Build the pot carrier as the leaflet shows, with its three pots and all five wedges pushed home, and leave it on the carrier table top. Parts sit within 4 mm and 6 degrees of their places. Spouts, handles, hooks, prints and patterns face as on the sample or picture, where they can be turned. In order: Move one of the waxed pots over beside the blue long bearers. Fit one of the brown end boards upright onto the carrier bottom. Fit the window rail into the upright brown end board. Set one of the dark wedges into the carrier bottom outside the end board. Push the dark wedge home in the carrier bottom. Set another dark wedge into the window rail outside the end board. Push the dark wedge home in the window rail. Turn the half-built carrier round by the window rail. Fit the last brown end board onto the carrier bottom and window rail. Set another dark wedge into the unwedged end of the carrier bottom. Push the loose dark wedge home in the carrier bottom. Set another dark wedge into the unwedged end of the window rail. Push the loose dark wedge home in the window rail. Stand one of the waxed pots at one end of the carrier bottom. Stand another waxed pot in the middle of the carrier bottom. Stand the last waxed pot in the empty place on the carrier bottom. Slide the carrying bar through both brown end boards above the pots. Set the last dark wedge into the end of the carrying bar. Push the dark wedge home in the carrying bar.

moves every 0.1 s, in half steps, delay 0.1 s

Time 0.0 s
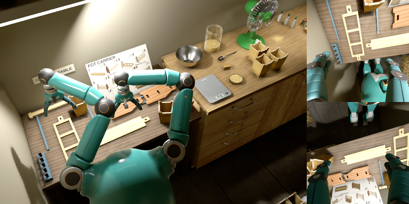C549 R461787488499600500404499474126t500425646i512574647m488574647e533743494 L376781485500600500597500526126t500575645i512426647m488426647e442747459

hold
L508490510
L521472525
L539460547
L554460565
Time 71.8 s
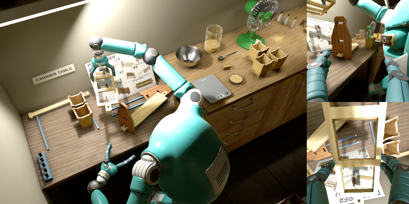C549 R427786557499600500402499478106t500437646i512560647m488559647e492755557 L453836459548502587587502451126t500575645i512426647m488426647e461837341

B472466459
B473468461
B475470464
B477473468
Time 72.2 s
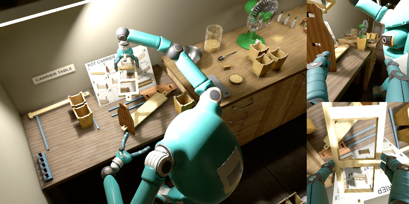C549 R459786574499600500400499490106t500437646i512560647m488559647e525755566 L474836474559502581581502441126t500575645i512426647m488426647e467837356

B480476471
B484480476
B488484481
B491489487
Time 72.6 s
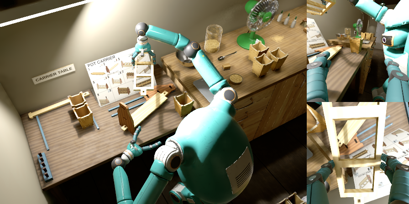C549 R482786584499600500400499498106t500437646i512560647m488559647e548755571 L488835482565502576576502435126t500575645i512426647m488426647e472837366

B494493492
hold
hold
hold
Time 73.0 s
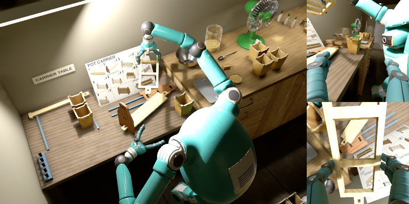C549 R488786585499600500400499500106t500437646i512560647m488559647e556755572 L492836484567502574574502433126t500575645i512426647m488426647e474837369

hold
hold
hold
hold
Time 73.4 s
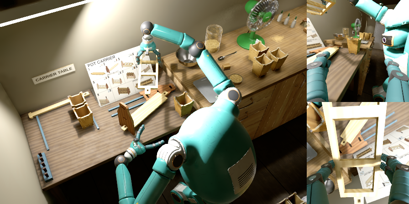C549 R488786585499600500400499500106t500437646i512560647m488559647e556755571 L492836484567502574574502433126t500575645i512426647m488426647e474837369

L480508491502496498500
L456516483504490498500
L431520478506482496500
L413520476506476494500
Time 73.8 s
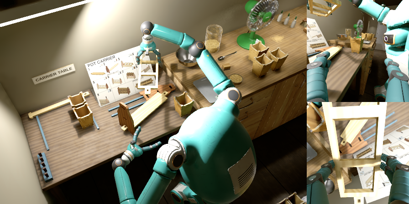C549 R488786585499600500400499500106t500437646i512560647m488559647e556755572 L485838482563500578578502437126t500575645i512426647m488426647e477838368

L400506493504482494500e506530520
L392488517e459526547
L391482537498506500500e424520572
L397484545496514502500e410512588
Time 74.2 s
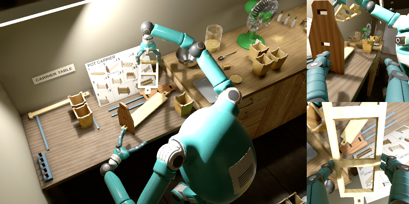C549 R488786585499600500400499500106t500437646i512560647m488559647e556755571 L463838483555496583583501445126t500575645i512426647m488426647e477843371

L407488550496514502500
L419494552496512502500
L439498552496510502500
L459502551498508502500
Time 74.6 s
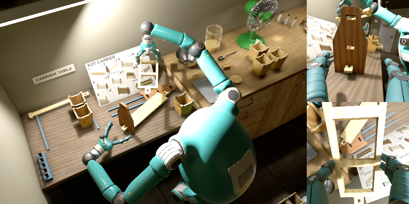C549 R488786585499600500400499500106t500437646i512560647m488559647e556755571 L444836493564499577577500436126t500575645i512426647m488426647e459844391

L485502546
L509502540
L519500530
L516500520
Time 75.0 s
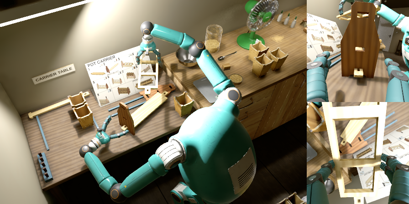C549 R488786585499600500400499500106t500437646i512560647m488559647e556755571 L442836503566500575575501434126t500575645i512426647m488426647e453844402

L510500510
L502500504
L500500500
hold
L502500500
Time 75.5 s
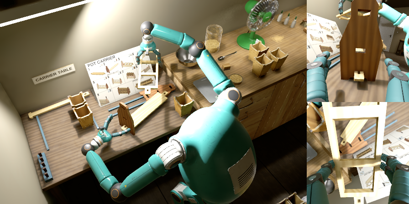C549 R488786585499600500400499500106t500437646i512560647m488559647e556755571 L444836505565500576576501435126t500575645i512426647m488426647e453845403

L510500500498500504500
L520502501498500506500
L522502509500500506500
L522502519
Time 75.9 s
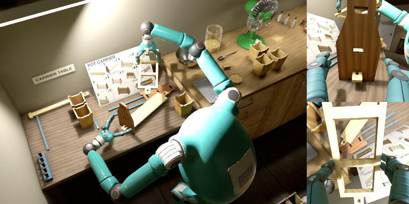C549 R488786585499600500400499500106t500437646i512560647m488559647e556755571 L446836505565502576576502435126t500575645i512426647m488426647e453845402

L521500523500500500500
L519500524e496500506
L514502518e496498504
L510500512e500500504
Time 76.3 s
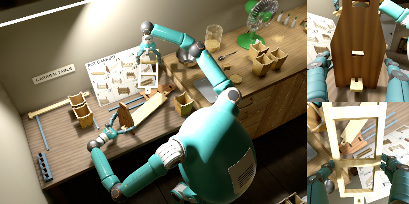C549 R488786586499600500400499500106t500437646i512560647m488559647e556755572 L451836510565503576576503435126t500575645i512426647m488426647e453846404

Le502502504
Rt500537499m500469500
hold
hold
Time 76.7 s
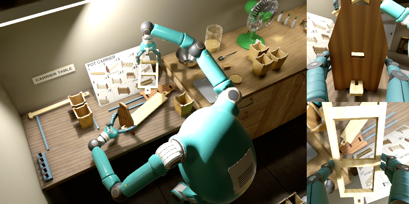C549 R488786585499600500400499500106t500437646i512559647m488559647e556755572 L452836511565503576576503435126t500575645i512426647m488426647e453846404

Lt500496500i500504500m500504500
Lt500495500i500505500m500505500
Lt500495500
Lt500496500i500498500m500499500
Lt500491503i500506502m500507502
Lt500479505i500516504m500517504
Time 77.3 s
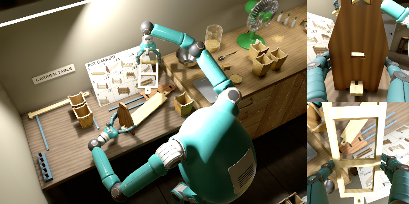C549 R488786585499600500400499500106t500437646i512559647m488559647e556755572 L452836511565503576576503435124t500570645i512428647m488429647e453846404

Lt500470505i500525505m500527505
hold
Lt500470503i500524504
Li500523504m500525504
hold
R500498500500498500500
R500496498500490500500
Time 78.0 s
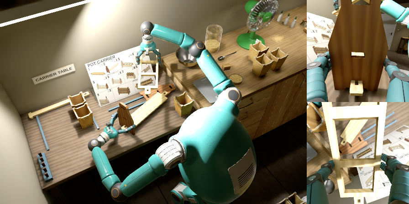C549 R488786585499600500400499500106t500437646i512559647m488559647e556755572 L452836511565503576576503435119t500568646i512431648m488432647e453846404

R502494496500482500500
R502498494500474500500
R504504492498466500500
R504508488498464498500
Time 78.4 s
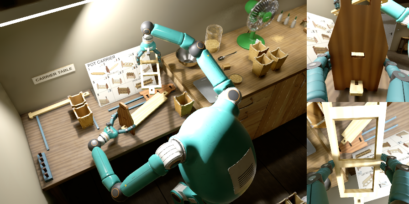C549 R488785585499600500401499488106t500437646i512559647m488559647e556755572 L452836511565503576576503435119t500568646i512431648m488432647e453846404

R504510488500464498500
R504512488500464500500e510498506
R504514488500464500500e514492504
R504514488500464500500e512498506
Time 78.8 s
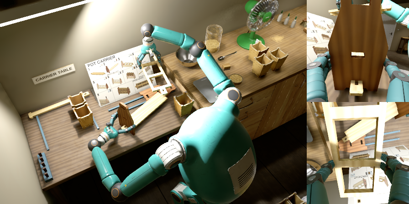C549 R489788582500600500408500461106t500437646i512559647m488559647e557756573 L452836511565503576576503435119t500568646i512431648m488432647e453846404

R504514486498464500500e508504508
R504518488498464498500e508508508
R504518486500464500500
R504516486500464500500
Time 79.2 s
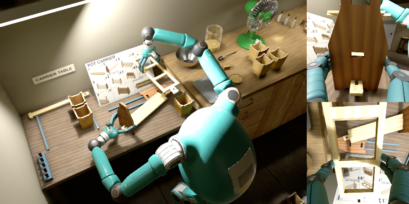C549 R490791579500600500422500437106t500437646i512559647m488559647e559756575 L452836511565503576576503435119t500568646i512431648m488432647e453846404

R506518486500464498500
R504518486500466498500
R504518486500466500500
R504520486498464500500
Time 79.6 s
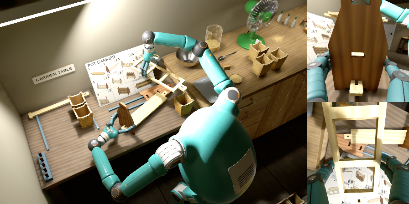C549 R490795576501600501442501419106t500437646i512559647m488559647e561758576 L452836511565503576576503435119t500568646i512431648m488432647e453846404

R504520486500464500500
R504520486500464500500e506506506
R504520484500464500500
R504520484500464500500
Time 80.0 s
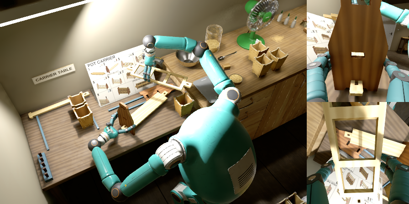C549 R491800573500600501466501406106t500437646i512559647m488559647e562761578 L452836511565503576576503435119t500568646i512431648m488432647e453846404

R502520486500464500500
R502520486500464498500
R504522484500464498500
R504522482500464500500
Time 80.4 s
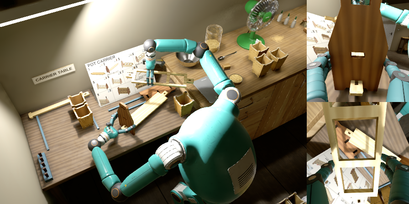C549 R492804570500600502493502400106t500437646i512559647m488559647e562763580 L452836511565503576576503435119t500568646i512431648m488432647e453846404

R502522482500464500500e502508504
R500522482500464500500e502504502
R500522482500464500500e500512504
R500524482500466500500e496516504
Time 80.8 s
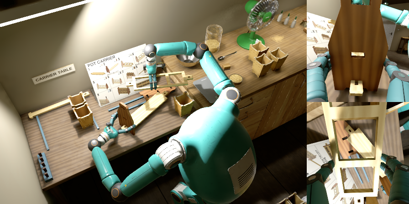C549 R492809566500600502521502402106t500437646i512559647m488559647e563765581 L452836511565503576576503435119t500568646i512431648m488432647e453846404

R498526480500466500500e494514502
R497528478500464500500e494514502
R495530476500464500500e490516500
R493532474500464500500e486516498
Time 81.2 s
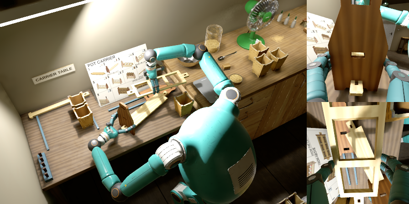C549 R491815562499600502546502411106t500437646i512559647m488559647e562769581 L452836511565503576576503435119t500568646i512431648m488432647e453846404

R491534474500466500500
R487532472500468500500
R483534470500472500500
R481532468500480500500
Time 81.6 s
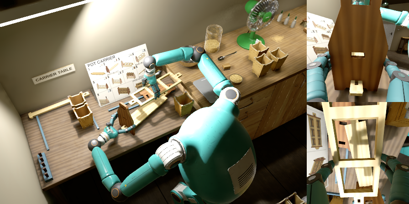C549 R489822556498600502568503426106t500437646i512559647m488559647e559773581 L452836511565503576576503435119t500568646i512431648m488432647e453846404

R479530473500486500500
R481526478
R486520482
hold
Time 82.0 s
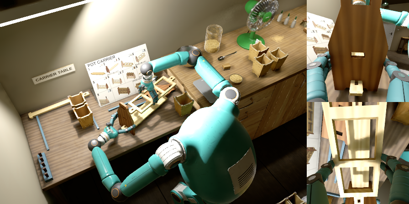C549 R485829550498600502576502435106t500437646i512559647m488559647e553777579 L452836511565503576576503435119t500568646i512431648m488432647e453846404

R498502496
Li500522504m500526504
hold
hold
R498496494502500498500
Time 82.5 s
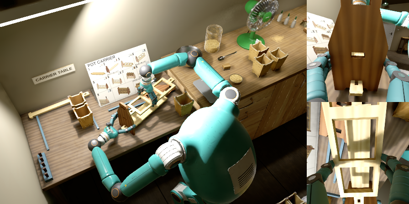C549 R484830549498600502575503434106t500437646i512559647m488559647e552777578 L452836511565503576576503435119t500568646i512431648m488432647e453846404

R496494486502498496500
R496494484502498496500
R496496486502500496500
R496498492
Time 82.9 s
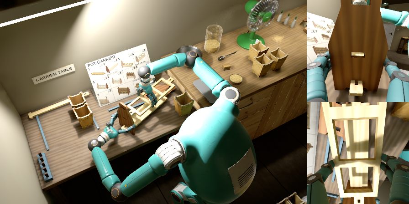C549 R483830546500600503576501435106t500437646i512559647m488559647e550777576 L452836511565503576576503435119t500568646i512431648m488432647e453846404

R496498494
hold
hold
R500500500
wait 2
R496500496
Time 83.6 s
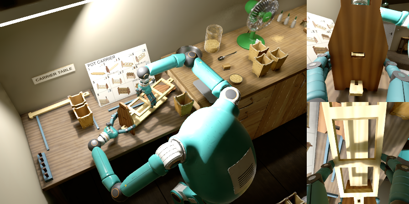C549 R482829545501600503576501435106t500437646i512559647m488559647e548776575 L452836511565503576576503435119t500568646i512431648m488432647e453846404

R494500492500500498500
R492498492
R494498492
R494500492
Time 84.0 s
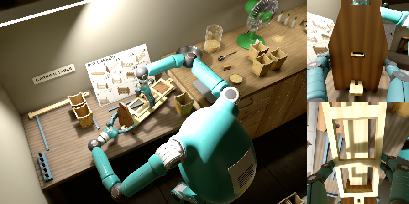C549 R481829544502600503576500435106t500437646i512559647m488559647e547777574 L452836511565503576576503435119t500568646i512431648m488432647e453846404

R494500492
R494500492
R494498492
hold
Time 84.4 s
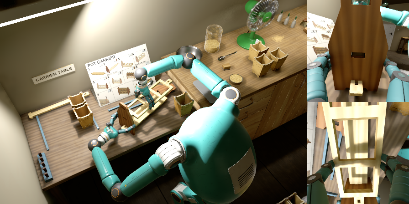C549 R480829542502600503576500435106t500437646i512559647m488559647e545777573 L452836511565503576576503435119t500568646i512431648m488432647e453846404

hold
R500500500
hold
R498500498
R494500492e494492492
R488502484
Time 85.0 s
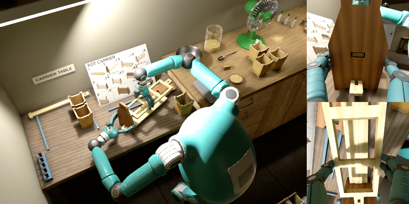C549 R479829542502600503576500435106t500437646i512559647m488559647e544777572 L452836511565503576576503435119t500568646i512431648m488432647e453846404

R483502478500500502500
R481502478
R484498480
R488498484
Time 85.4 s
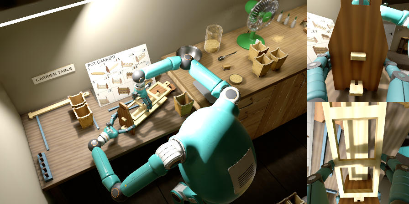C549 R476830538501600503576501435106t500437646i512559647m488559647e541776569 L452836511565503576576503435119t500568646i512431648m488432647e453846404

R492500488
R494500492
hold
hold
